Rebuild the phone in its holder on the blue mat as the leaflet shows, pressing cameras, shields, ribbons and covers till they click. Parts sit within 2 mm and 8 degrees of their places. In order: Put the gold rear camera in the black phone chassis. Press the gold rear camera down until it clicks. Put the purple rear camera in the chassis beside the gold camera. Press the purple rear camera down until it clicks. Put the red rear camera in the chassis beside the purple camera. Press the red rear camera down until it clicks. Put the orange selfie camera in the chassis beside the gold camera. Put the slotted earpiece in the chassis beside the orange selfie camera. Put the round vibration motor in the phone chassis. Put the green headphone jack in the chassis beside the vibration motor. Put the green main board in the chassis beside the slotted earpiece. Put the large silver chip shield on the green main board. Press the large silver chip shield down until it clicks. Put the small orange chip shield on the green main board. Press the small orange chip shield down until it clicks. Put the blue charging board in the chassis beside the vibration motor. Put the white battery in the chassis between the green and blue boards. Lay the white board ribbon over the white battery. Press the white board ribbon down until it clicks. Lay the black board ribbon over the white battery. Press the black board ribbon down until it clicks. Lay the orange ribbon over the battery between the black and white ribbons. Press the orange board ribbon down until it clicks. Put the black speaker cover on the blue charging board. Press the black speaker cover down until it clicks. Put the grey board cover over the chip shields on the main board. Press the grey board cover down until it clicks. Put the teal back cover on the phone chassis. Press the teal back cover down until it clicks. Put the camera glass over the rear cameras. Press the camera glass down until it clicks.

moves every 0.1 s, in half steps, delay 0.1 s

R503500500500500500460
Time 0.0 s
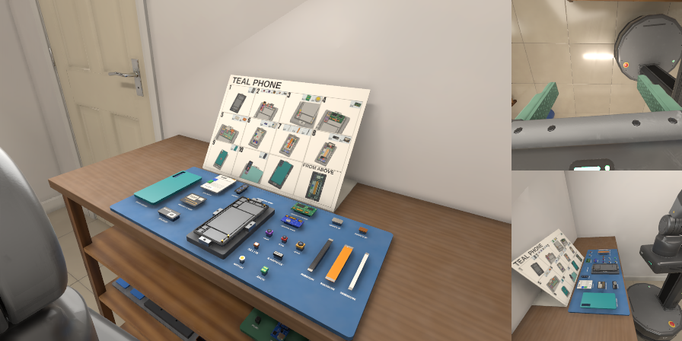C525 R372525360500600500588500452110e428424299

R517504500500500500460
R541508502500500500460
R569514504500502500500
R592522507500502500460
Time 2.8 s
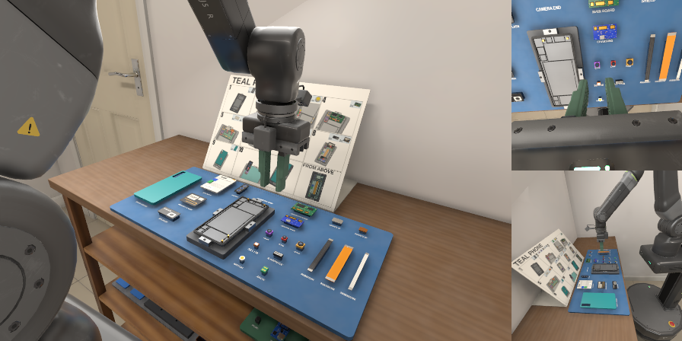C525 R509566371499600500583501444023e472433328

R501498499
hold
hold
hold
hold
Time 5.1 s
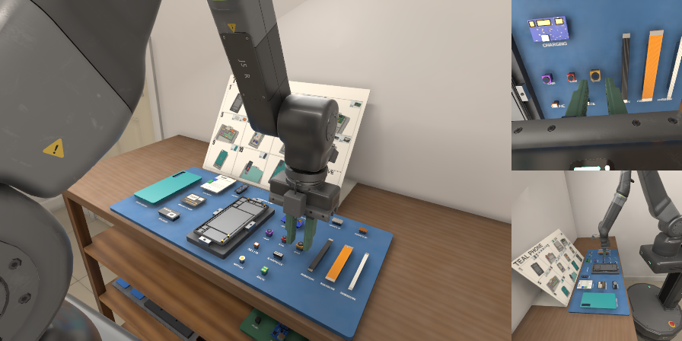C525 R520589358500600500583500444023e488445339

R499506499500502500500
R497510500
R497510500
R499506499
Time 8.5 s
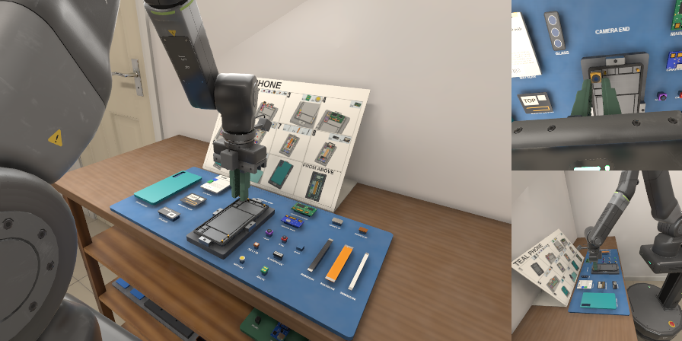C525 R491585395500600500582500443013e466448352

hold
hold
R501498499
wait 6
R500506497
R500510494
R500510497
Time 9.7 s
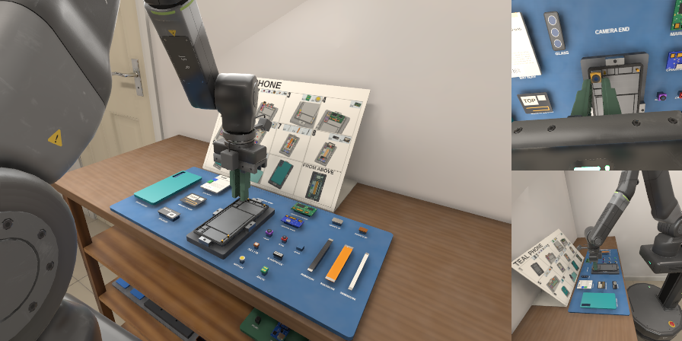C525 R491586395500600500582500443013e466449352

R500506497500500500510
R500502497500500500505
hold
hold
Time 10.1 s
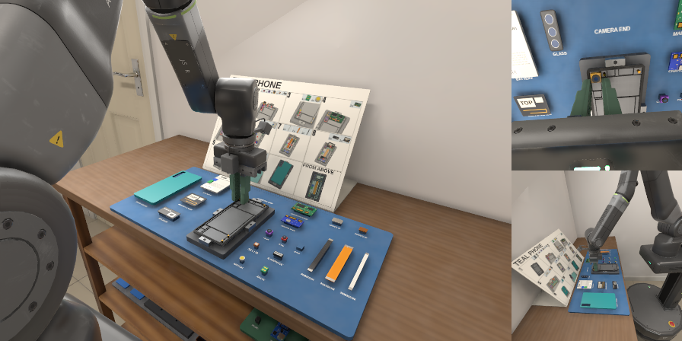C525 R491587394500600500582500443023e466449353

hold
hold
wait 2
R501490499
R501482499500500500482
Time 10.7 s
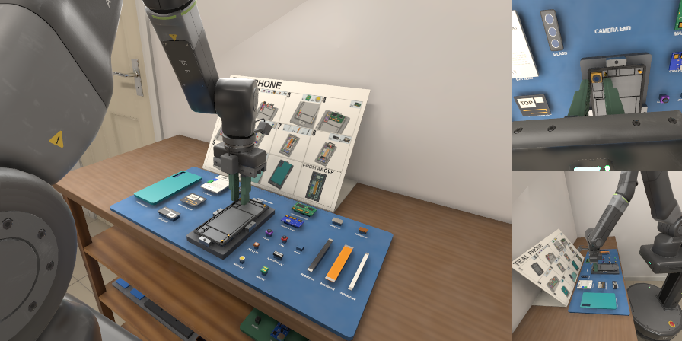C525 R491588395500600500582500443018e466450353

R506486506
R511494514
hold
R503500503
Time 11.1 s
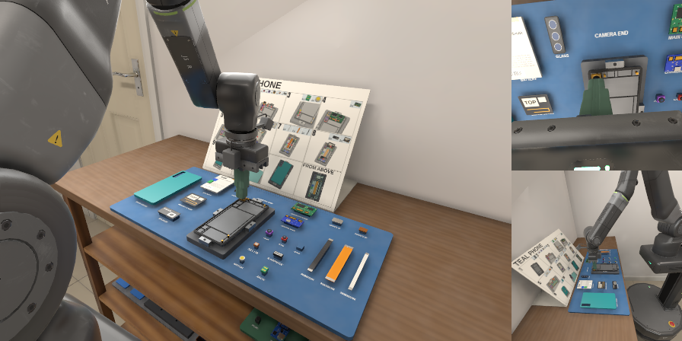C525 R492585396500600500582500443000e467449352

hold
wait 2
R500500497
R500504497
R500510497
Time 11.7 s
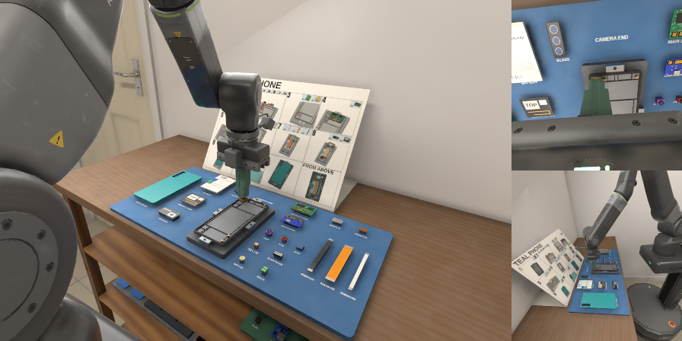C525 R493585397500600500582500443000e467449353

R499516499
R499516499
R500516497
hold
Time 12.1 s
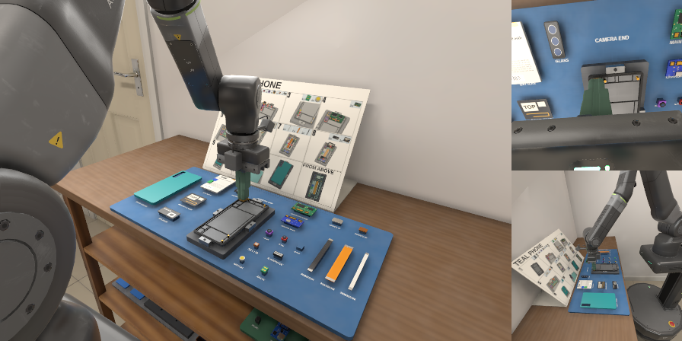C525 R493587397500600500582500443000e467450354

hold
R500502497
R500490494499500499521
R509484477
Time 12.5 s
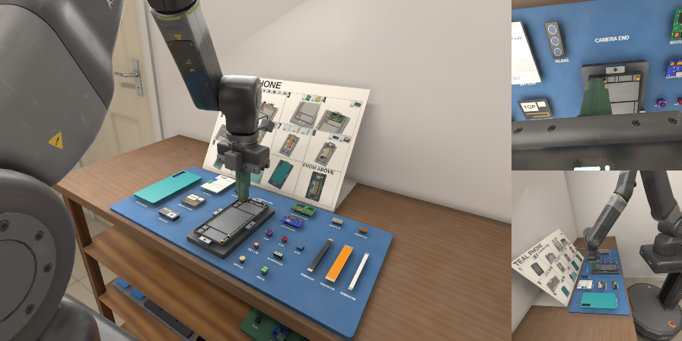C525 R493587397500600500582500443000e467450354

R518484459
R531490438
R540494424
R541500417
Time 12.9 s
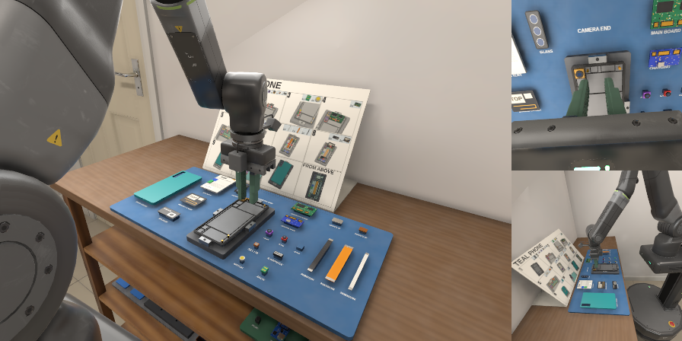C525 R497584389501600500582499443021e469446349

R538508419
R531510435
R521510456
R510514476500500500500
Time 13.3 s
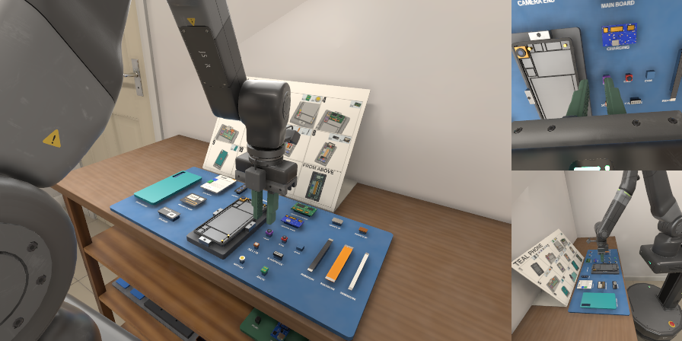C525 R505586372500600500582500443021e476444343

R501518493
R499512499
hold
hold
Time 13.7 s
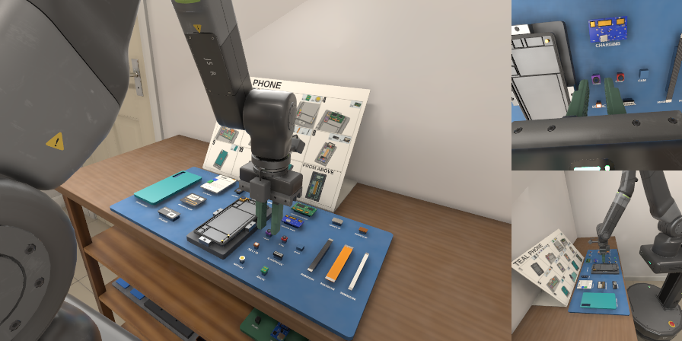C525 R506589369500600500582500443021e478445345

R499504499
R500510500500498500500
R500510500
R500508497
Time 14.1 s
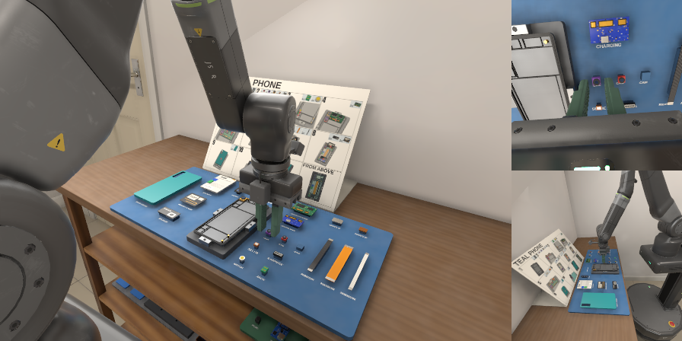C525 R506590370500600500583500444021e479446346

R500504497
hold
R499498499500500500488
hold
hold
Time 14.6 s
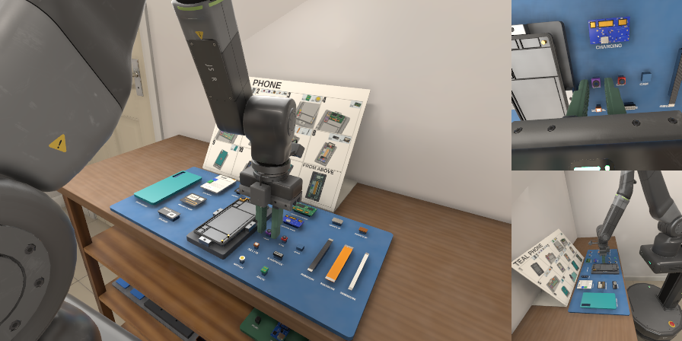C525 R506591369500600500583500444021e479447346

hold
R500500500500500500497
hold
R500500497500500500497
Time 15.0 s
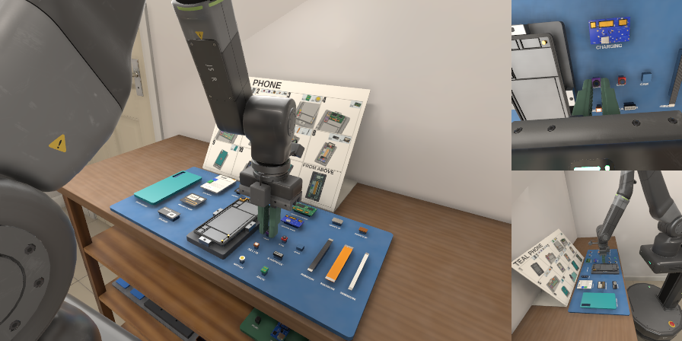C525 R506591370500600500583500444011e479447346

R500500497501500499497
R499500499501500499497
R499500499500500500497
R499500499500500500497
R500500497500500500497
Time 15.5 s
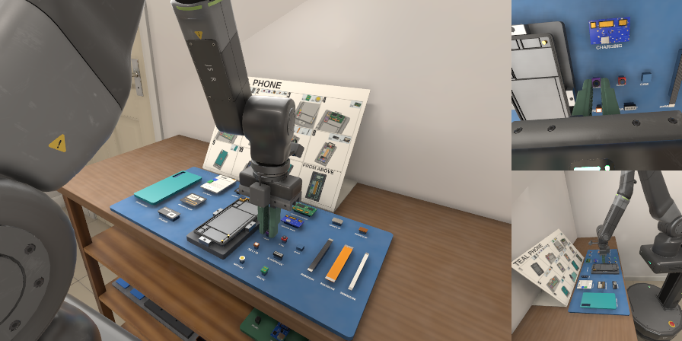C525 R506591370501600500583500444011e479447346

R500500497500500500497
R499500499500500500497
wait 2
R500482497
R497466500
R486468514
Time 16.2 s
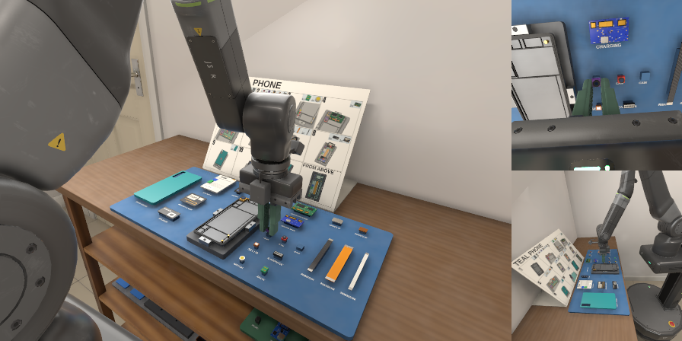C525 R506589370501600500583500444011e478446345

R476480532
R464486552
R455490562
R449496568
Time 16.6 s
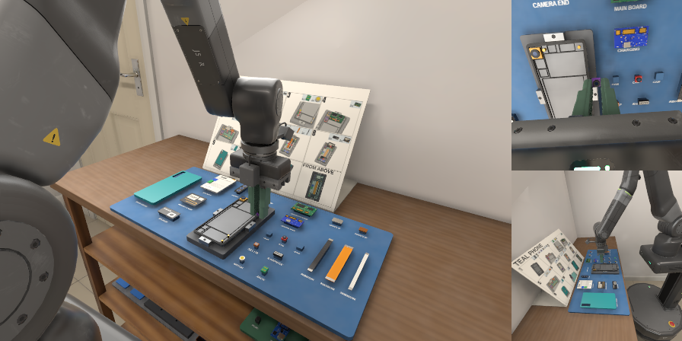C525 R500584378501600500583499444011e473444344

R450502566501502501500
R462504552
R474504534
R487502516500500500500
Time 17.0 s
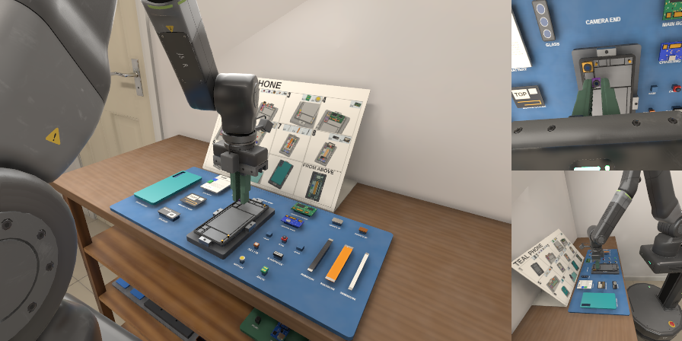C525 R491585391500600500583500443011e466447350

hold
hold
hold
R500504497
R500510497
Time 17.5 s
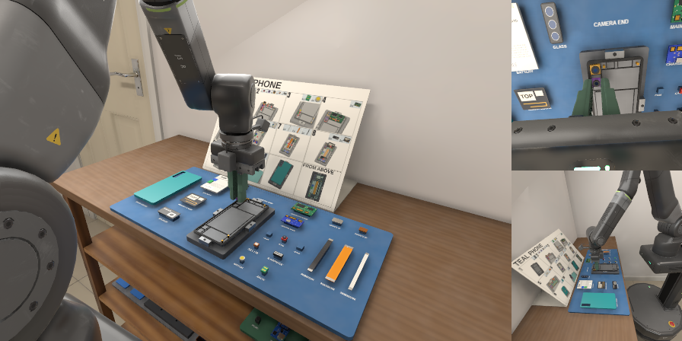C525 R490585393500600500582500443011e465448351

R499510499
R499506499500500500505
hold
hold
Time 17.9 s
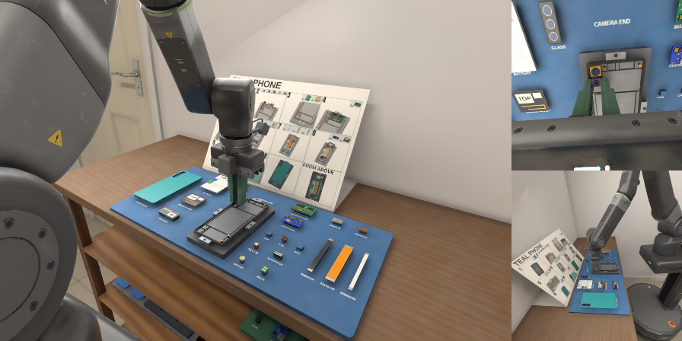C525 R490587393500600500582500443011e465449353

hold
hold
hold
R501490499
R501484499500500500484
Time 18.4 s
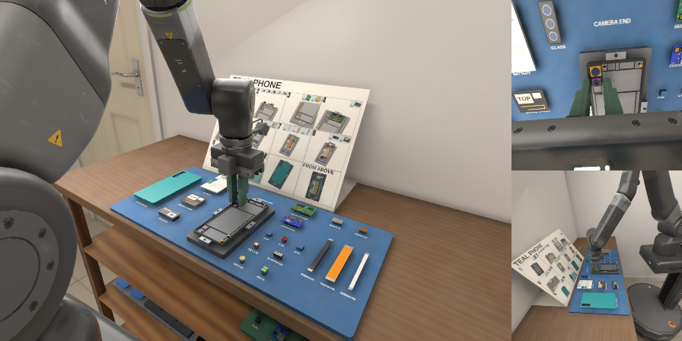C525 R490587393500600500582500443016e465449353

R501486501
R503494503
hold
hold
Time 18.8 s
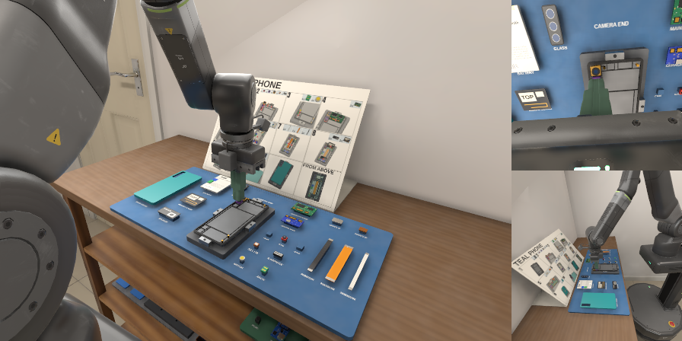C525 R490585393500600500582499443000e465448351

R500498500
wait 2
R500502497
R500506497
R500514497
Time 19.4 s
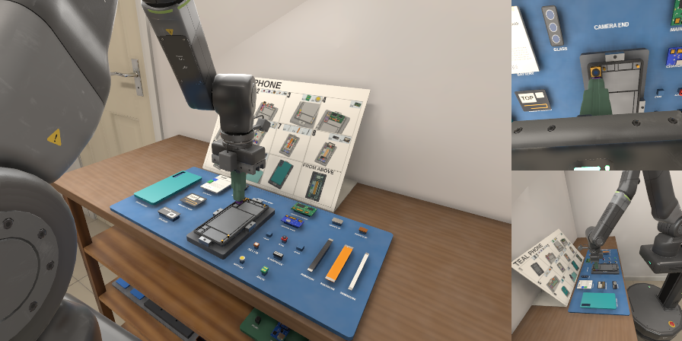C525 R490586393500600500582499443000e465448352

R500518497
R500516497
hold
hold
R500502497
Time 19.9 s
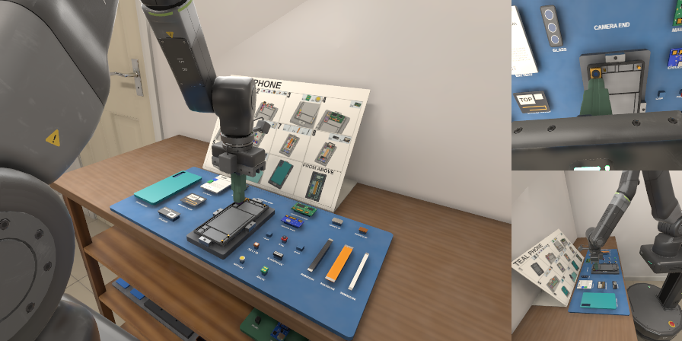C525 R490587393501600500583500444000e466449353

R501490496500500500519
R513486482
R524488465
R538494448
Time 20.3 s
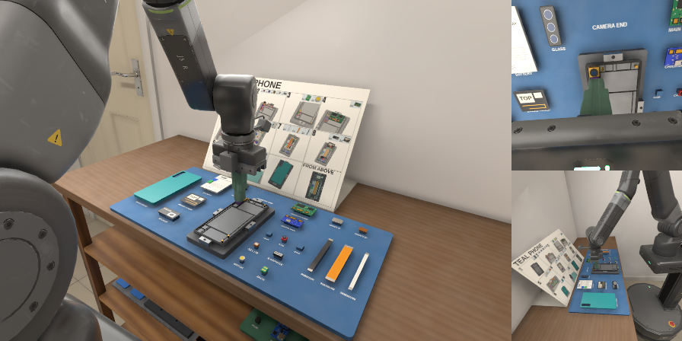C525 R492585392501600500583500444002e466447351

R548498438
R553502434
R551504432
R551508432
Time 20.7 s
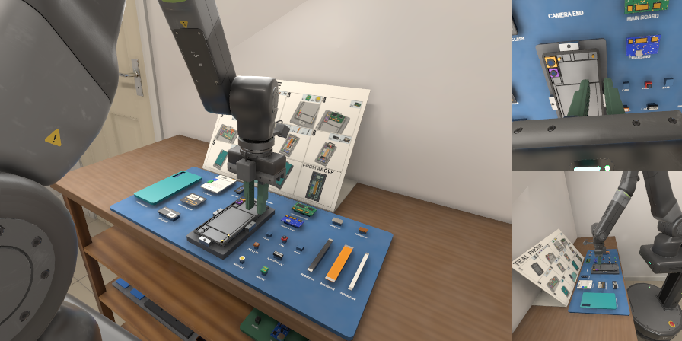C525 R501585380500600500583500444019e473445346

R551510435
R541512448
R526514463
R511510480
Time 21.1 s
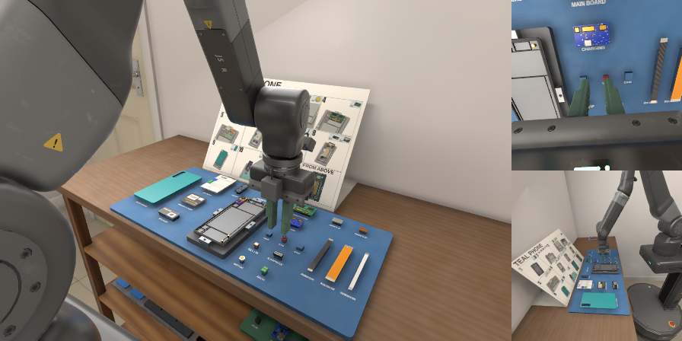C525 R512587366500600500583500444019e482445342

hold
hold
hold
R500504500
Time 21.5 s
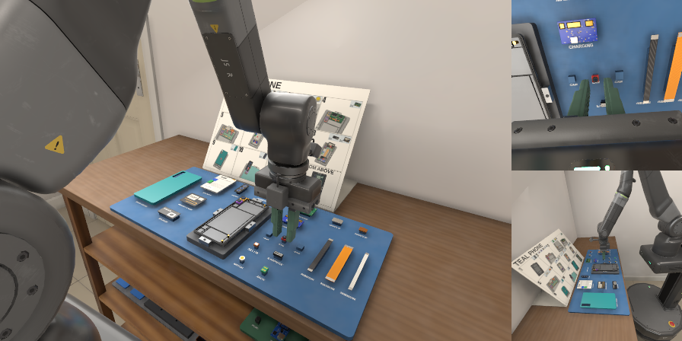C525 R514589364500600500583500443019e484445342

R499510501
R497510500
R499508499
hold
